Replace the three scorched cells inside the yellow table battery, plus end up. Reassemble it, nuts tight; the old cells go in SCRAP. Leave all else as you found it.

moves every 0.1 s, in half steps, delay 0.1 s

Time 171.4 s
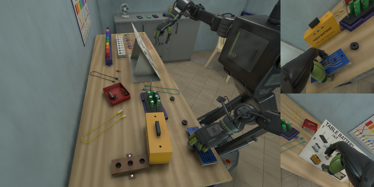C542 R533586466500600500402500482036t515521624i523572625m507572625r490540566l479539559e600559532 L560639323500600501599500517053t515491624i524422625m506422625r491460564l479461559e629564269

Lt503466493i498518497m500517496r500500497l501500497
hold
Lr499500497l500500498
Lr499500497l500500498
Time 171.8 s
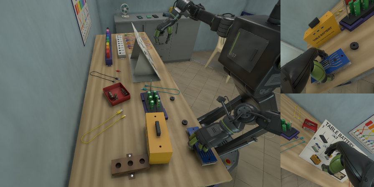C542 R533586466500600500402500482036t515521624i523572625m507572625r490540566l479540559e600559532 L560639323500600501599500517052t515490624i524423625m507423625r491460561l480461555e629564269

hold
Lr500499498l500499498
hold
hold
Ll501502502
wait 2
Ll501500501
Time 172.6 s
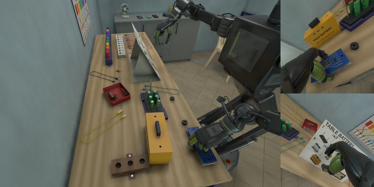C542 R533586466500600500402500482036t515521624i523572625m507572625r490540566l479539559e600559532 L560639323500600501599500517052t515490625i524423625m507423625r490459557l479462554e629564269

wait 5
L500492500
L500480500
L498462502
L495446509
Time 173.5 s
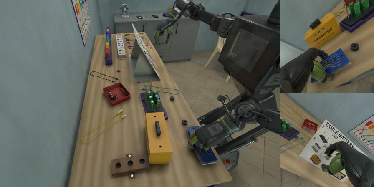C542 R533586465500600500402500482036t515521624i523572625m507572625r490540566l479540559e600559532 L560635323500600501599500517052t515490625i524423626m507423625r490459558l479462554e630563269

L486434519
L477426530
L468428541
L461434552e424462521
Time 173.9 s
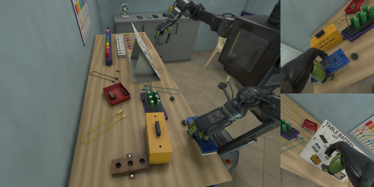C542 R533586466500600500402500482036t515521624i523572625m507572625r490540566l479539559e600559532 L555621329500600501599500517052t515490625i524423626m507423625r490459558l479462554e623559270

L455440556e413460532
L453446559
L451452561
L450456563
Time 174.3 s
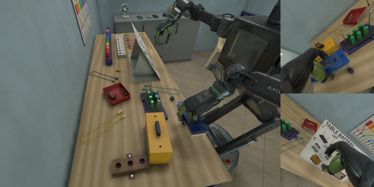C542 R533586466500600500402500482036t515521624i523572625m507572625r490540566l479539559e600559532 L546611340500600500599500517052t515490625i524423626m507423625r490459558l479462554e609553275

L450458565
L450464567
L448468567500498500500e429472563
L446472567e434474568
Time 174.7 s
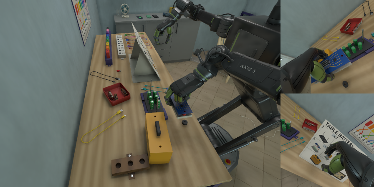C542 R533586466500600500402500482036t515521624i523572625m507572625r490540566l479539559e600559532 L533602356501600500598499517052t515490625i524423626m507423625r490459558l479462554e588546290

L446478569e440482568
L448486569e444490571
L450494565
L455504554
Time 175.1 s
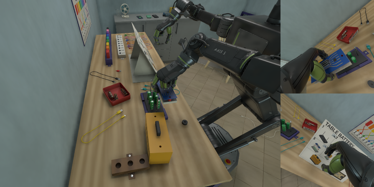C542 R533586466500600500402500482036t515521624i523572625m507572625r490540566l479539559e600559532 L521600371501600500598499518052t515490625i524423626m507423625r490459558l479462554e576543305

L469516539
L482520524
L493516509
L500508502
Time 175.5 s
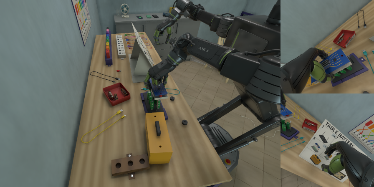C542 R533586466500600500402500482036t515521624i523572625m507572625r490540566l479540559e600559532 L516604377500600500598500518052t515490625i524423626m507423625r490459558l479462554e572546311

hold
hold
L502498498
hold
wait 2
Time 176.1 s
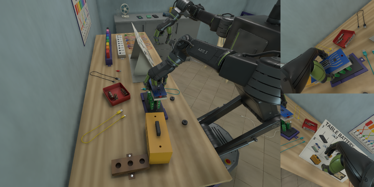C542 R533586466500600500402500482036t515521624i523572625m507572625r490540566l479540559e600559532 L516604377500600500598500518052t515490625i524423626m507423625r490459558l479462554e572546311

hold
hold
hold
L506496497
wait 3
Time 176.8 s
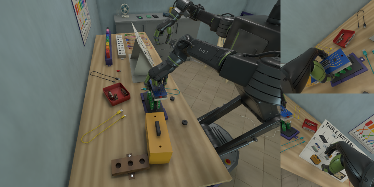C542 R533586466500600500402500482036t515521624i523572625m507572625r490540566l479539559e600559532 L516604377500600500598500518052t515490625i524423626m507423625r490459558l479462554e572546311

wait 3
L500498500
L498496504
L499496508
L499498508
L497498508
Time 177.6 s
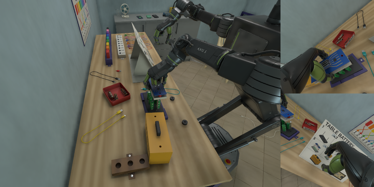C542 R533586466500600500402500482036t515521624i523572625m507572625r490540566l479540559e600559532 L516604379500600500598500518052t515490625i524423626m507423625r490459558l479462554e571546312

L497498508
L499500508
L501502506
L500502502
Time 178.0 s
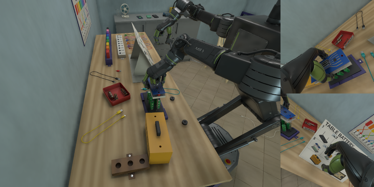C542 R533586466500600500402500482036t515521624i523572625m507572625r490540566l479540559e600559532 L515605381500600500598500518052t515490625i524423626m507423625r490459558l479462554e570547314

L500502500
L502502498
L502504498
L502504498
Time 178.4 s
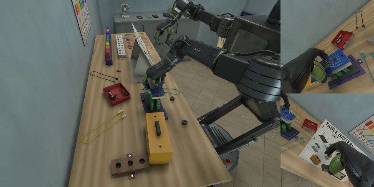C542 R533586466500600500402500482036t515521624i523572625m507572625r490540566l479539559e600559532 L514606381500600500598500518052t515490625i524423626m507423625r490459558l479462554e570547314

L502504500
L504502500
L504500498
L502498498
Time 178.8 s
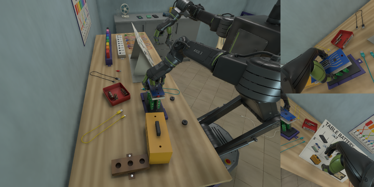C542 R533586466500600500402500482036t515521624i523572625m507572625r490540566l479539559e600559532 L515607381500600500598500518052t515490625i524423626m507423625r490459558l479462554e570548315

hold
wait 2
L502498498
L502502498
L504508498
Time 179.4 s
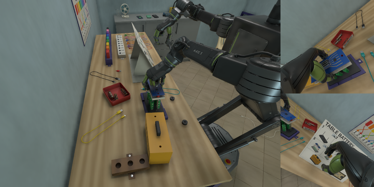C542 R533586466500600500402500482036t515521624i523572625m507572625r490540566l479539559e600559532 L514607381500600500598500518052t515490625i524423626m507423625r490459558l479462554e570548315

L504510498
L502508498
L502508500
L502508500
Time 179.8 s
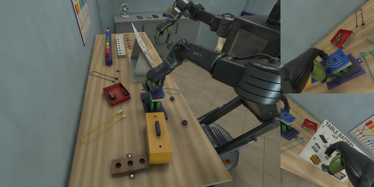C542 R533586466500600500402500482036t515521624i523572625m507572625r490540566l479539559e600559532 L514610381500600500598500518052t515490625i524423626m507423625r490459558l479462554e569550315

L502508498e500500500
L502508498e500500500
L502508500e498504502
L502508500e498506502
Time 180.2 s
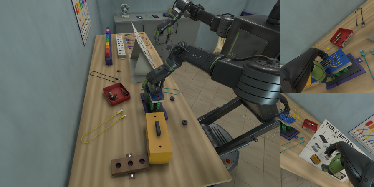C542 R533586466500600500402500482036t515521624i523572625m507572625r490540566l479539559e600559532 L514612381500600500598500518052t515490625i524423626m507423625r490459558l479462554e569551315

L502508498e498506502
L504510498e500506498
L504508498e498506502
L502510498e498506502
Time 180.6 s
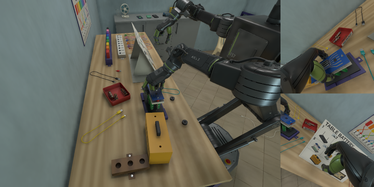C542 R533586466500600500402500482036t515521624i523572625m507572625r490540566l479540559e600559532 L514614381500600500598500518052t515490625i524423626m507423625r490459558l479462554e569552315

L502508498
L502508500
L502508500
L502508498
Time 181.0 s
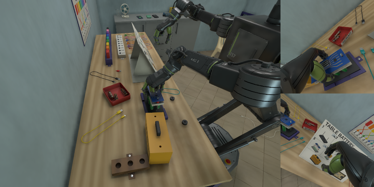C542 R533586466500600500402500482036t515521624i523572625m507572625r490540566l479539559e600559532 L515617381500600500598500518052t515490625i524423626m507423625r490459558l479462554e569553315

L502508498
L502508498
L502508498
L502508498
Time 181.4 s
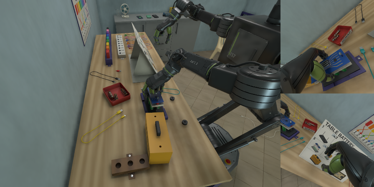C542 R533586466500600500402500482036t515521624i523572625m507572625r490540566l479539559e600559532 L514619381500600500598500518052t515490625i524423626m507423625r490459558l479462554e568554315

L502508500
L502508500
L502508498
L504508498
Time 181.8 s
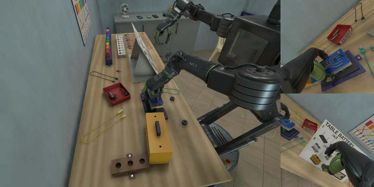C542 R533586466500600500402500482036t515521624i523572625m507572625r490540566l479540559e600559532 L514622381500600500598500518052t515490625i524423626m507423625r490459558l479462554e568556316

L502496498
L502496498
hold
hold
